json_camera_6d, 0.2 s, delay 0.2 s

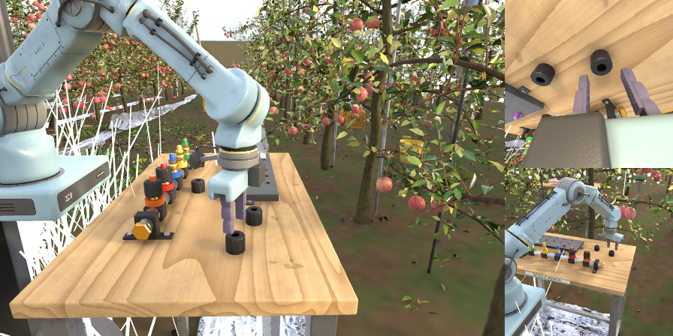R -23 79 559, 0 95 30, -33 29 -90, 43. Camera 1155, 0 -95 -30
{"arm": {"position": [-0.023, 0.079, 0.559], "rotation": [0.944, 0.095, -0.315, -0.329, 0.286, -0.900], "gripper": 0.043}}

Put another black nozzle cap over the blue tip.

{"arm": {"position": [-0.024, 0.110, 0.566], "rotation": [0.944, 0.095, -0.316, -0.330, 0.286, -0.900], "gripper": 0.043}}
